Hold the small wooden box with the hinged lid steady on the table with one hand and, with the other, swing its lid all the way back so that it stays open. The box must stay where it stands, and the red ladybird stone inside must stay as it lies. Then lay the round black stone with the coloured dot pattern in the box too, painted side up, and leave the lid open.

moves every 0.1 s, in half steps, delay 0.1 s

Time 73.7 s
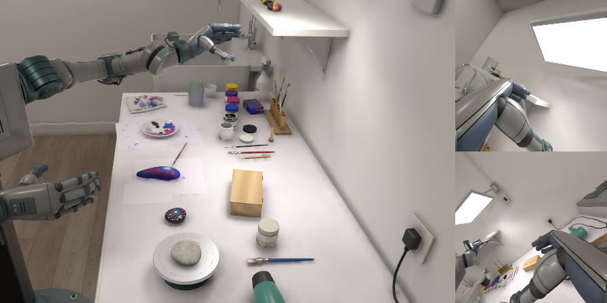C532 R432618413522515596597497478093t515490622i521603619m504605623r487605619l472601598e321576360 L512579526598512487483548414093t515510622i521397619m504395623r487394619l472398598e413622573

hold
Rt507504501i500503499m500501500
Rt534523501i501509496m500510498r500504498
Rt556553489i503523487m500522492r498514493l497504497
Rt550577469i505529479m500531486r497523486l494509493
Rt513585455i504525479m501533477r496528479l491515487
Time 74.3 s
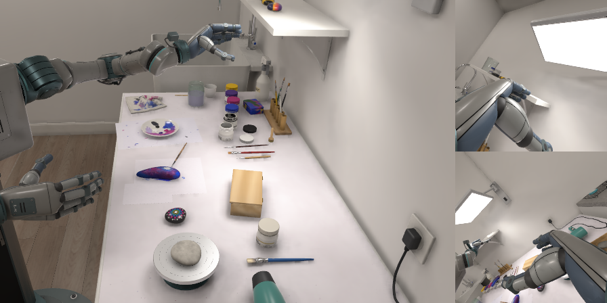C532 R432618413522515596597497478088t551513623i522615614m504616620r487611617l471603598e321576360 L513579526598512487483548414093t515510622i521397619m504395623r487394619l472398598e413622573

Rt486562463l492514485
Rt479533481
Rt489510495m500503496r499504495l498503495
Rt492504499i500501499r499503496l499501499
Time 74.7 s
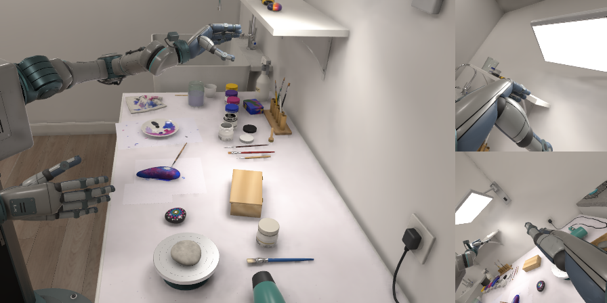C532 R432618413522515596597497478030t563599576i526639594m505648598r483638597l461619582e321576360 L513579526598512487483548414093t515510622i521397619m504395623r487394619l472398598e413622573

Rt495503499 Lm500501500
Li498500500m500515501r500508502l500502501
Li496500500m500539494r500536501l501519507
Li495500500m501557477r501558485l504543503
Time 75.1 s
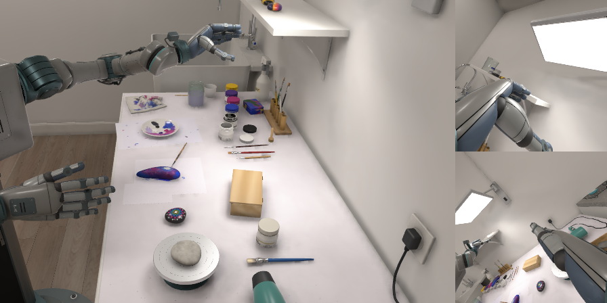C532 R432618413522515596597497478026t557603575i526640593m505649597r482641593l460620581e321576360 L513579526598512487483548414093t515510622i521397619m504396623r487395619l472399598e413622573

Rt501500500 Lm502549466r503559464l508559481
Lm502528471r504536463l509547467
Rt499500500 Lm501510485r503514474
Rt497501500 Lm501503494l502506489
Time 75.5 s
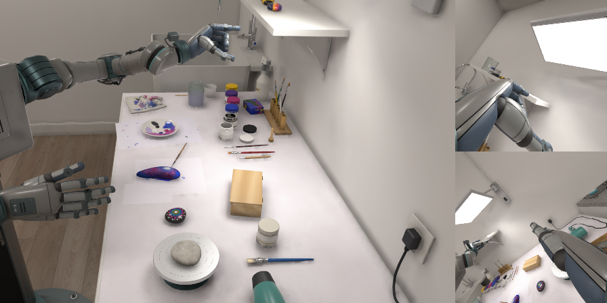C532 R432618413522515596597497478026t557603575i526640593m505649597r482641593l460620581e321576360 L513579526598512487483548414066t515510622i516397619m506461593r490465591l479461586e413622573

Lr500501495l501501498
R500504500t499501500 L500506500m500500499l501501498
R500518500e500518500 L500518500r500501498e500518500
R500534500e500536500 L500534500e500536500
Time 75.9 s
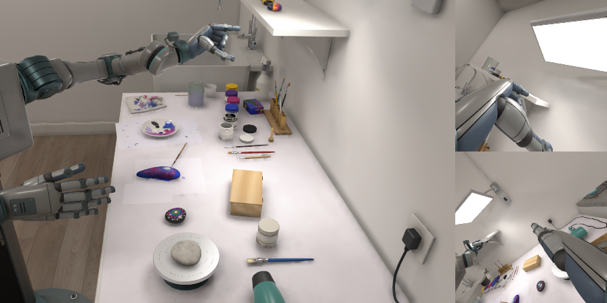C532 R432618413522515596597497478025t555604575i526640593m505649597r482641593l460620581e321576360 L512579526598512487483548414065t515510622i516397619m506464587r491468580l481467574e413622573

R500548500e501546499 L500546500l501500499e500544500
R500550500t500500499e503546497 L501550499r500500499e497544500
R500546500t499500500e501542499 L500546500l501499499e499540501
R500542500t499500500e500542500 L500540500e500540500
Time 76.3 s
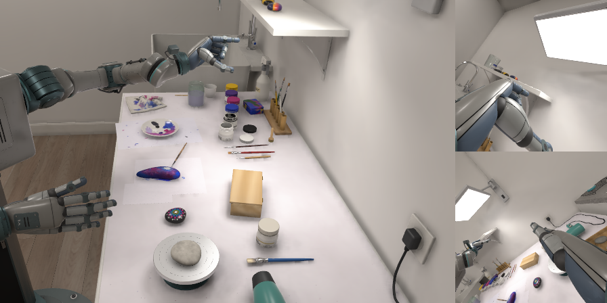C532 R432628413522515596597497478026t557604574i526640593m505649597r482641593l460620581e321585360 L513589526598512487483548414065t515510622i516397619m506464587r491469579l481468572e413630573

R500542500t499500500e500542500 L500540500e500542500
R500538500t498501500e500538500 L500538500e500540500
R500532500t501500500e499534501 L500532500e501536499
R500518500t501500500e496526504 L500518500e504528499
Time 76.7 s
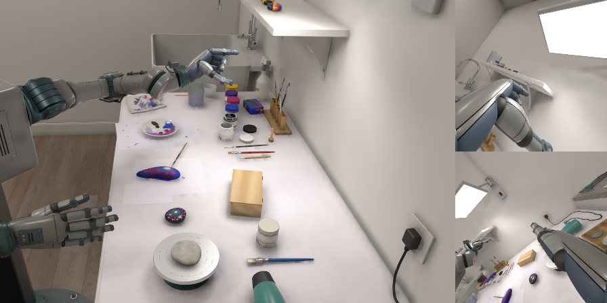C532 R432637413522515596597497478026t555604574i526640593m505649597r482641593l460620581e321594359 L513598526598512487483548414065t515510622i516397619m506464587r491469578l482467571e413639573

hold
hold
Rt501500500
hold
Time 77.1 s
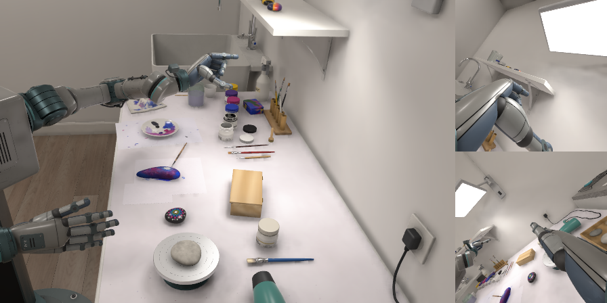C532 R432639413522515596597497478026t556604574i526640593m505649597r482641593l460620581e321597360 L513599526598512487483548414065t515510622i516397619m506464587r491469578l482467571e414642573

hold
R508508509494500500500t499500500 L500510497504502502500
R519518523486498497500 L500522494510504505500
R533528541476498492500t498501500 L503538492517506509500
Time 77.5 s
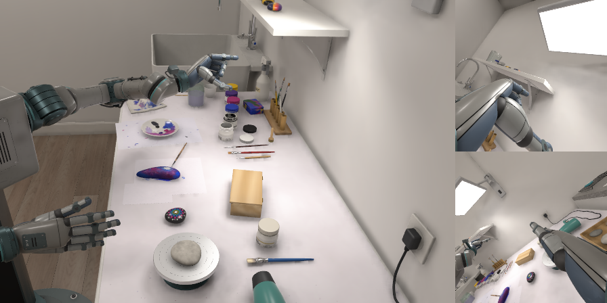C532 R433640414522517596598496478027t558603574i526640593m505649597r482641593l460620581e322597360 L512601525598513487482550415065t515510622i516397619m506464587r491469578l482467571e413643573

R544538552468498492500 L505550487524508511500
R548544560464496490500 L505558485527510511500
R549544561464496490500t499500500e569512509 L503560483528512512500
R549546561464498490500e568518511 L503562483529512514500
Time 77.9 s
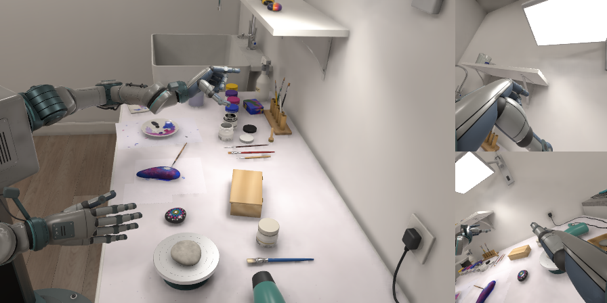C532 R442649425521538590597484484026t556604574i526640593m505649597r482641593l460620581e333598361 L513612522596523484473562426065t515510622i516397619m506464587r491469578l482467571e409646575

R550544560461498490500e563534506 L503560483528512512500
R542538551468498492500e548552496 L503550486524510511500
R528528539478498494500e529578484 L502536490517506509500
R520520525483500494500e511614473 L500526492511504506500
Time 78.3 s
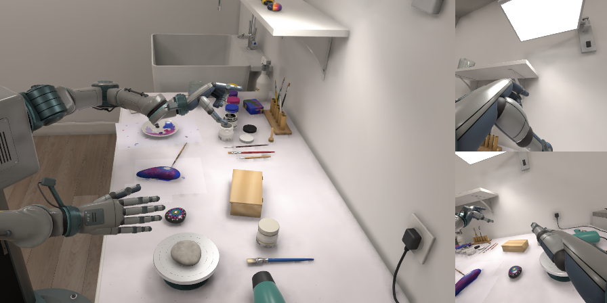C532 R452659438521558579597476492026t555604574i526640593m505649597r482641593l460620581e347604362 L514625519592535483462572442065t515510622i516397619m506464587r491469578l482467571e404648576

R519516515485502495500e506604480 L500522492510504505500
R519516515485500495500e517572498 L502522493510506505500
R529522531480498494500 L503532492515506508500
R541534549471498492500 L503548489521508511500
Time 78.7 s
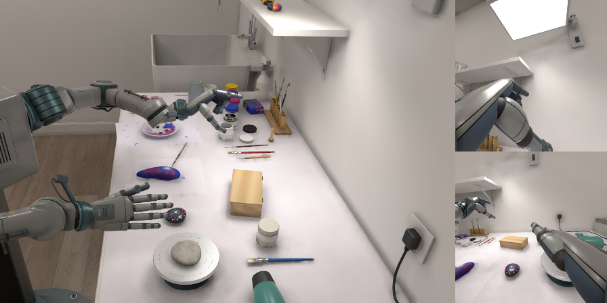C532 R456663442523566571596471496026t555604574i526640593m505649597r482641593l460620581e350623359 L514630517590540483457575449065t515510622i516397619m506464587r491469578l482467571e403648577

R548544560466498490500 L505558485526510514500
R550546563464498490500 L506562483528512512500
R550546565462496489500 L505560482528512512500
R549548567462496489500e573512566 L505560482529510514500
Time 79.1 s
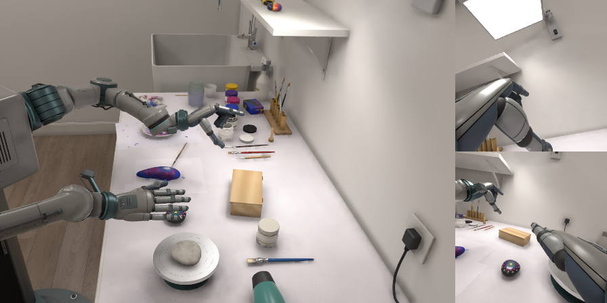C532 R466673455526581553594466506026t555604574i526640593m505649597r482641593l460620581e364630368 L515643514585551485448579468065t515510622i516397619m506464587r491469578l482467571e402646577

R549550567462496489500e568512573 L503562480529512514500e508488500
R550550565461498490500e565506581 L505560482528512512500e510482499
R546546564464498490500 L503556483525510512500e514480498
R543548561465496489500 L502554484525510512500e516488496
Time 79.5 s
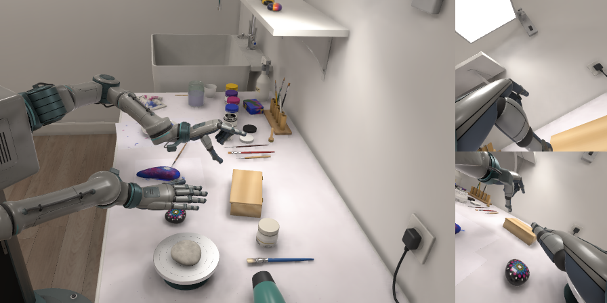C532 R477684468531590530591462519026t555604574i526640593m505649597r482641593l460620581e379631383 L516656510579561491439578490065t515510622i516397619m506464587r491469578l482467571e404643577

R539540551469496490500 L503544486521508511500e513494496
R529528536478498494500 L502532490514506506500e510494496
R515516522486500497500 L502516493507504504500
hold
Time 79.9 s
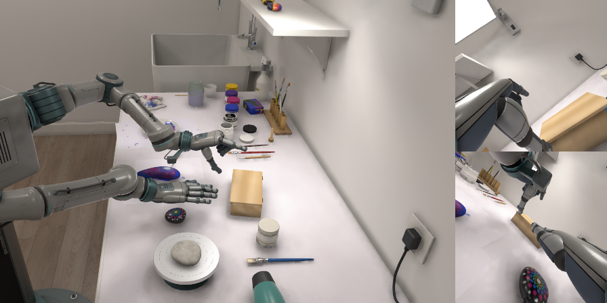C532 R484691477535593513588462528026t555604574i526640593m505649597r482641593l460620581e388632400 L516665507575566495434575503065t515510622i516397619m506464587r491469578l482467571e407641577

R503500500
hold
hold
hold
R513522502 L507512499
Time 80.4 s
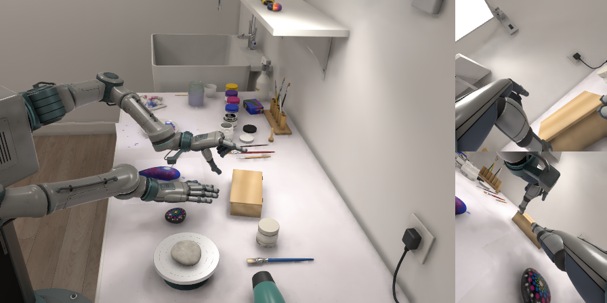C532 R485691478536593512588462529026t555604574i526640593m505649597r482641593l460620581e389632402 L517665507574567495433574504065t515510622i516397619m506464587r491469578l482467571e408641576

R525542504 L516524496
R532548502 L524532494501502499500
R534538501 L524534494
R528522498 L517526495500502500500
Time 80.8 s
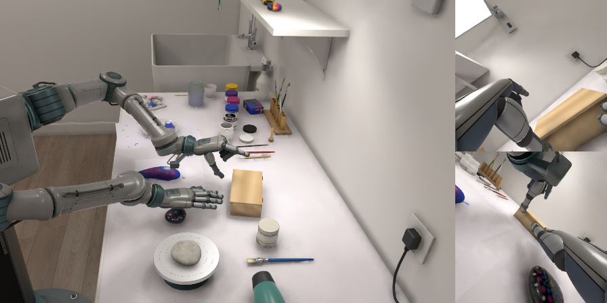C532 R489698478536593512588463529026t555604574i526640593m505649597r482641593l460620581e390636407 L520669506574567495433574504065t515510622i516397619m506464587r491469578l482467571e411640575

R523508498 L511518498
L507510499
R504500502
R501500499
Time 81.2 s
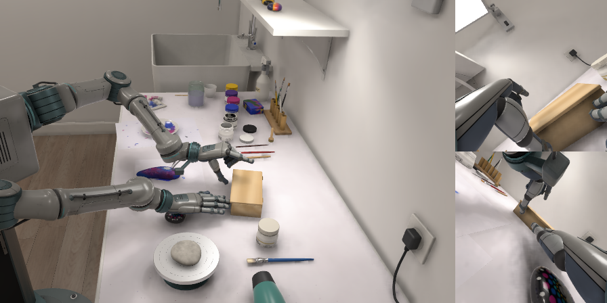C532 R494701478536593512588462529026t555604574i526640593m505649597r482641593l460620581e391639412 L523674506574567495433574505065t515510622i516397619m506464587r491469578l482467571e415638573

Rm500501499
Rm500501500
L510500499
L521500499
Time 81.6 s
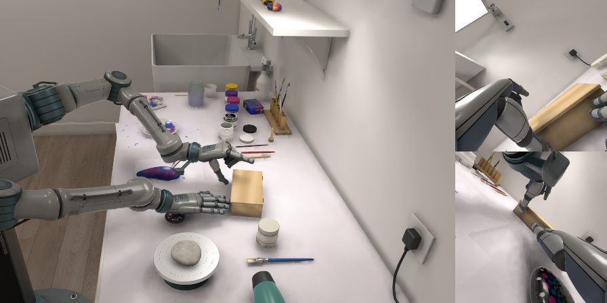C532 R494701478536593512588462529026t555604574i526640593m505650596r482641593l460620581e391639412 L523674506574567495433574505065t515510622i516397619m506464587r491469578l482467571e415638573

L524496499
Rm500500499 L520490498
L513478499
R503500500 L508470500
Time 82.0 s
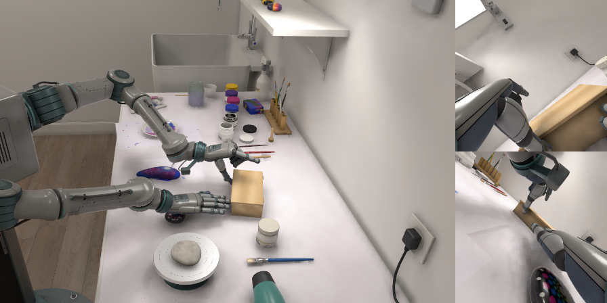C532 R494701478536593512588462529026t555604574i526640593m505650596r482641593l460620581e391639412 L527672505574567495433574505066t515511622i516397619m506464587r491469578l482467571e418636572

L510468499
R500496500 L511470498
R494472500 L510482499
R497450500e499468484 L503494500t500498500
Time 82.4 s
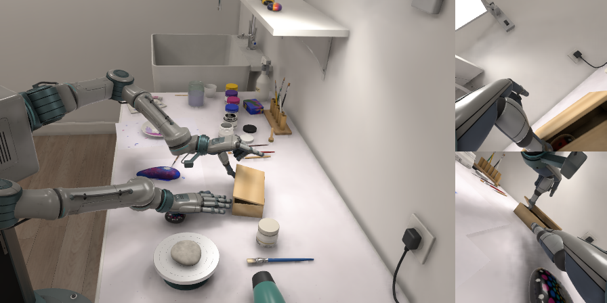C532 R494700478536593512588462529026t555604574i526640593m505651596r482641593l460620581e391639413 L529666505574567495433574505066t515511622i516397619m506464587r491469578l482467571e418636572

R518460499e503480509
R541488497e507502540 L500498500t500499500
R531516498 L511484500
R508532500 L523466498
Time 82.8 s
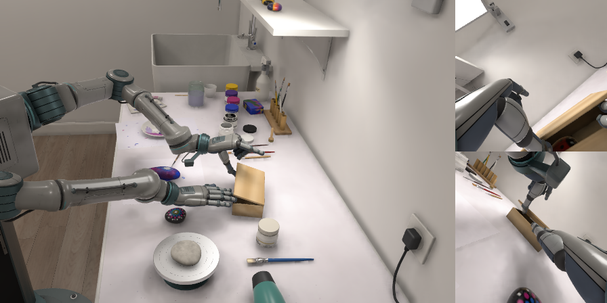C532 R499694478536593512588462529026t555604574i526640593m505651596r482641593l460620581e392635415 L530665505574567495433574505064t515509622i516397619m506464587r491469578l482467571e418636572

R497524500 L531458495t500501500
L541458494
Rm500499501 L550466495
Rr501498503 L554474496
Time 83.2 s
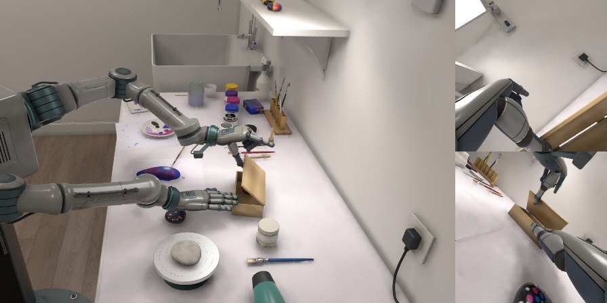C532 R499697478537592512588461529027t555604574i526640593m505652594r482643590l460620581e392638417 L537656504574567495433574505065t515510622i516397619m506464587r491469578l482467571e422633569

L554484496
R497504500m500498502r501497504 L553492495
Rr501498503 L547502494500500497500
Rm500497503 L538508497
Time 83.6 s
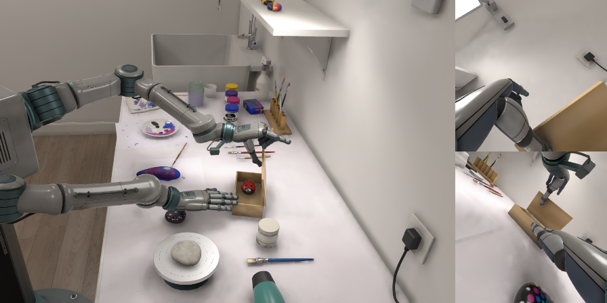C532 R499698478537592512588461529027t555604574i526640593m505653593r482643590l460620581e392638417 L549653503574567495433574505065t515510622i516397619m506464587r491469578l482467571e430628563

Rm500496505r502498503 L531510498
Rm500495506 L521508499
Rm499494507r502497503 L494498500
Rm499496505 L466486502
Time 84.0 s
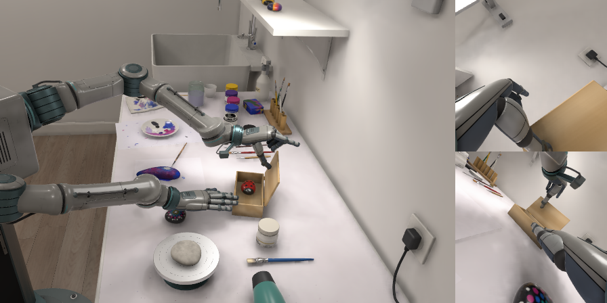C532 R499698478537592512588461528027t555604574i526640593m505652594r482643591l460620581e392638417 L554655503575566495434575505065t515510622i516397619m506464587r491469578l482467571e434625558

L447478505
Rm500496505r501496505 L442476505
L453480503
Rm500495506r501496505 L469486502
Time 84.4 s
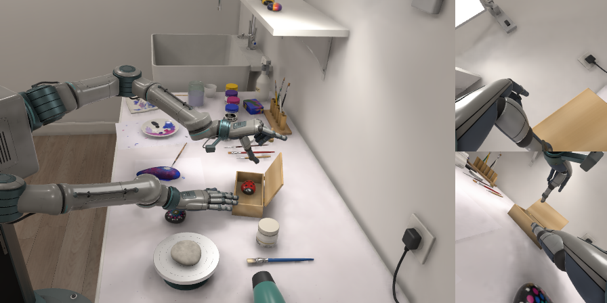C532 R499697478537592512588461528027t555604574i526640593m504651595r482643591l460620581e392638417 L543650504575566495434575505065t515510622i516397619m506464587r491469578l482467571e427629565

Rr502495505 L486494502
Rm500495506r502495506 L497500500
Rm500494507
Rr502496505
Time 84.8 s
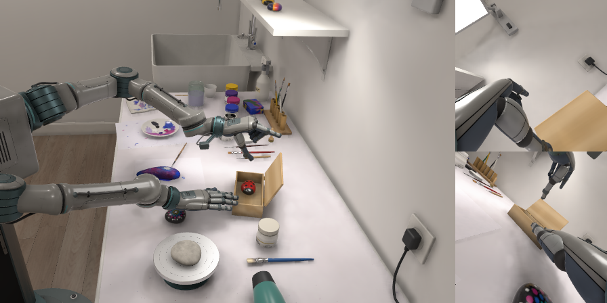C532 R499697478537592512588461528026t555604574i526640593m505651596r482642592l460620581e392638417 L540649504575566495434575505065t515510622i516397619m506464587r491469578l482467571e424632568

hold
Rm499494507r502496505
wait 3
Rr502496504 L503504500
Rr502497504
Rr502496504
hold
